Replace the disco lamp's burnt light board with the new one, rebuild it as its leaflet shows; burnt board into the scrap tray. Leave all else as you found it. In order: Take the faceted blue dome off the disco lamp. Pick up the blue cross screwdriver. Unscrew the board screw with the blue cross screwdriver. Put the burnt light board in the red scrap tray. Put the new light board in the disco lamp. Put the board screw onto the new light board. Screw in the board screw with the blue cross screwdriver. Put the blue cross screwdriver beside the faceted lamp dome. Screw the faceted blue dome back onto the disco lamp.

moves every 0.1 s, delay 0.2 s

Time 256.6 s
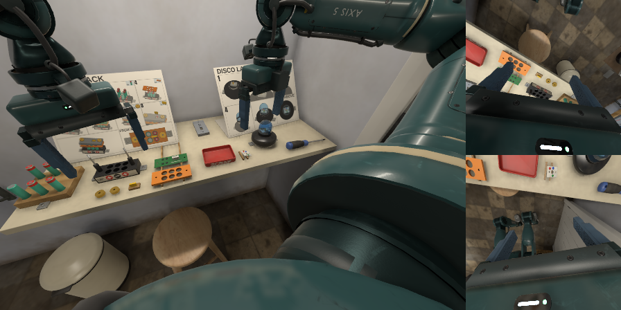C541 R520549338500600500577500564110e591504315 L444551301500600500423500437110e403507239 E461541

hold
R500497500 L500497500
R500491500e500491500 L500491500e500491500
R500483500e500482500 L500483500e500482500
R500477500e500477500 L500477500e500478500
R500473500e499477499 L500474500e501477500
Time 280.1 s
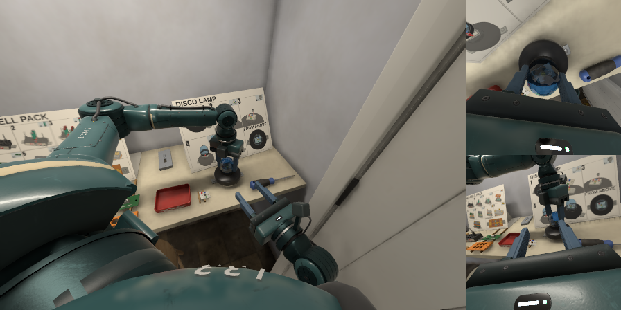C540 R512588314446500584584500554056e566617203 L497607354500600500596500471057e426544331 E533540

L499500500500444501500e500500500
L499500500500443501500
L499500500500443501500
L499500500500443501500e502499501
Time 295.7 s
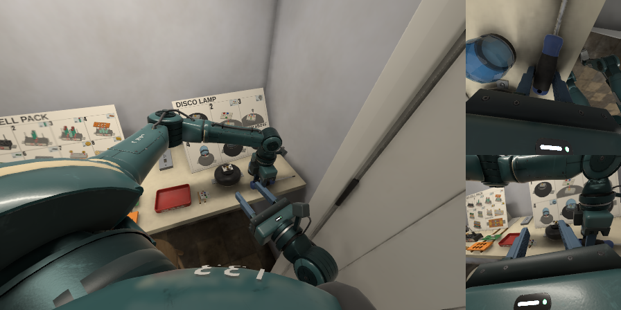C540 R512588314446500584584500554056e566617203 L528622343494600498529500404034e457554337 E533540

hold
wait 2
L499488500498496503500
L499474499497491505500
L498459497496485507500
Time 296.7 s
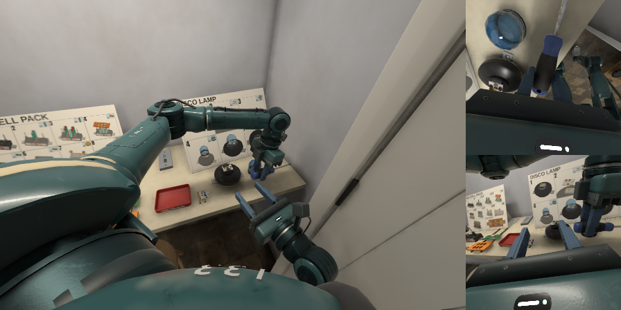C540 R512588314446500584584500554056e566617202 L526603341484598486556497417033e460548337 E533540

L481455468484448504500
L482455468483447504500e452490494
L484456469483448504500e448489490
L487461470482451503500e448494485
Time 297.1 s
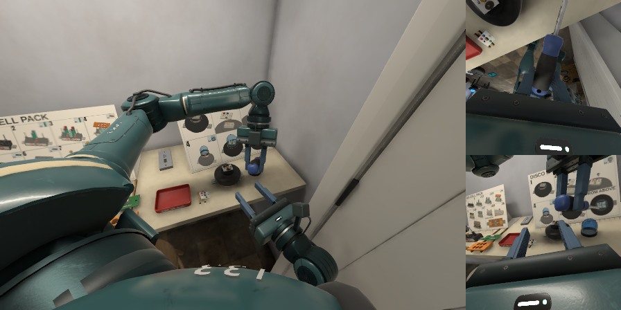C540 R512588314446500584584500554056e566617202 L518583328500591458597491479033e447543337 E533540

L491471469479457500500e450500482
L501492469475471495500e462509483
L510510469473485490500
L513518475476494488500
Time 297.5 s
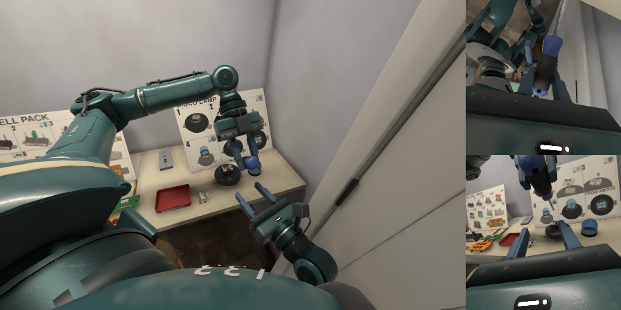C540 R512589314446500584584500554056e566616203 L513569315532576444589497546033e425540331 E533540

L512517482482498489500
L509514487488499492500
L506511491492499494500
L503506495495499497500
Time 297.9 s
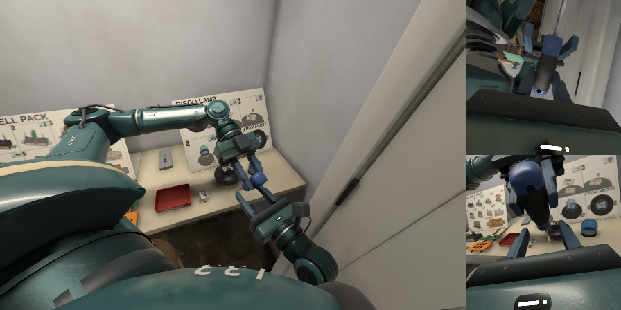C540 R512588314446500584584500554056e566617203 L518575304547548426584500554033e419548327 E533540

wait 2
R500500500500500500460
R500500500500500500460
R500500500500500500460
hold
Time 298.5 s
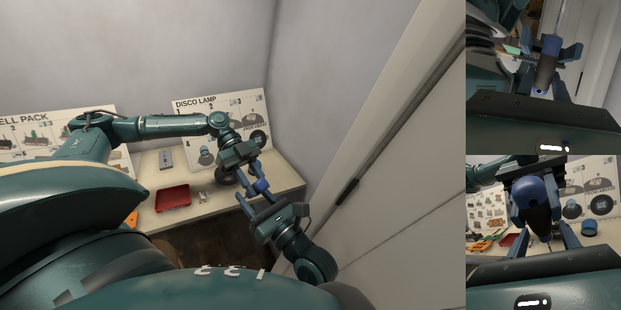C540 R512588314446500584584500554056e566617203 L519577303549542424584500554033e419551327 E533540

hold
R500500500500500500460
R500500500500500500460
R500500500500500500466
hold
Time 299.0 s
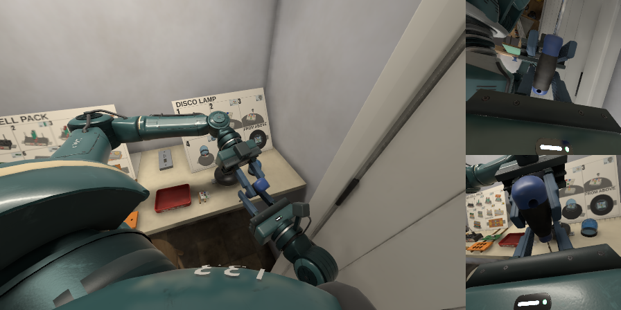C540 R512588314446500584584500554034e566617203 L519577303549542424584500554033e419551327 E533540

hold
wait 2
L501500500501500500520
hold
hold
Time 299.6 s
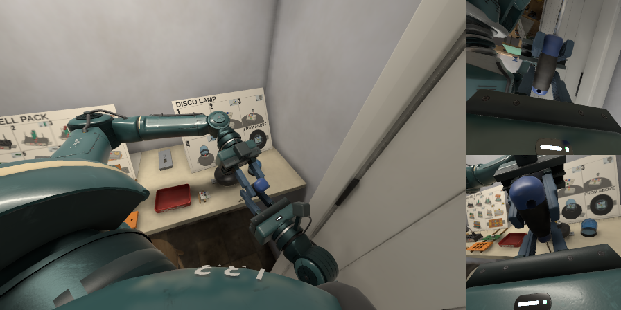C540 R512588314446500584584500554027e566617203 L519577302549542424584501554033e419551327 E533540

L500499500
hold
L500500500
hold
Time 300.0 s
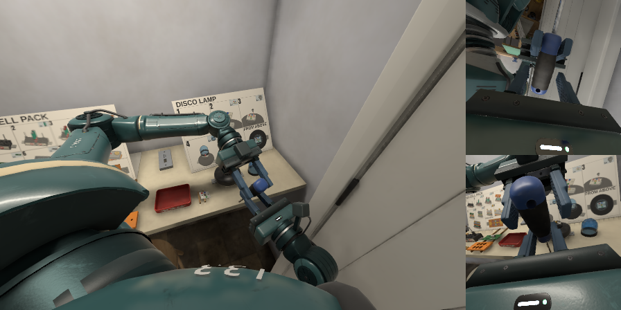C540 R512588314446500584584500554027e566617203 L520577303549543424584500554053e419551327 E533540

hold
L500502500504500502500
L500503500512500508500
L499504499522501514500
L498505500531501520500e520473512
L498505502536501524500
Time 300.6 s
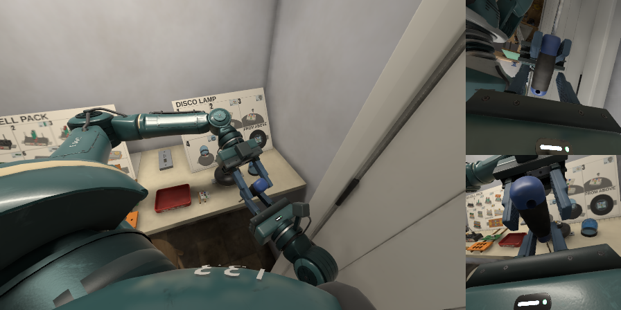C540 R512588314446500584584500554027e566617202 L520578303547551428584500554053e420549327 E533540

L497504504538500525500
L497503505539500525500
L497500505538500524500
L497498505536500523500
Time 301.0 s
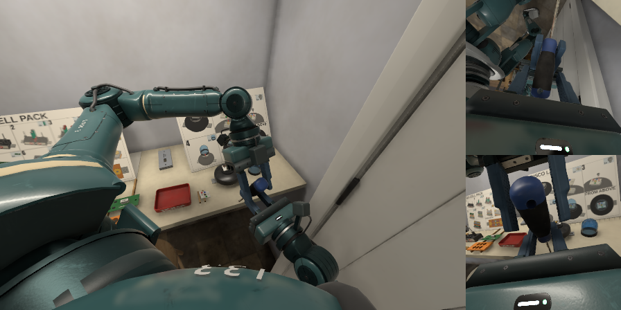C540 R512588314446500584584500554027e566617203 L518580303521592466585501553053e432536333 E533540

L497497504531500520500e562467497
L497497503524500515500e549470492
L498497502518500511500e537472489
L499498501511500507500
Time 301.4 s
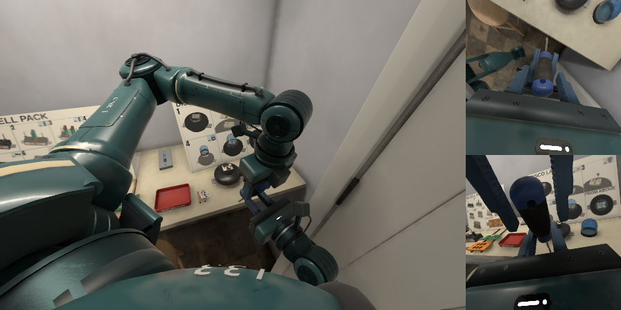C540 R512588314446500584584500554027e566617203 L517580306488598518584500554053e459522335 E533540

Le510490494
L500500500501500501500
L500500500500500500500
L500500500
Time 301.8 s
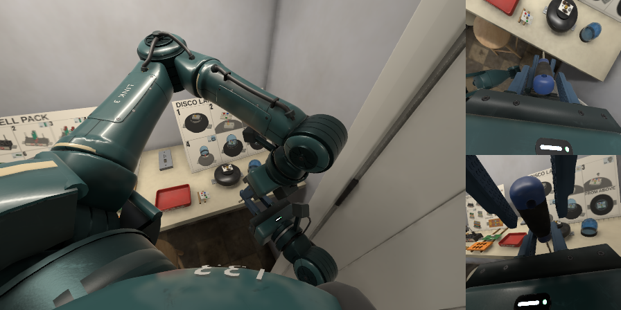C540 R512589314446500584584500554027e566617202 L516579306477591536584500554053e470514332 E533540

L500500500499500500460
L500500500500500500460
L500500500500500500460
L500500500500500500460
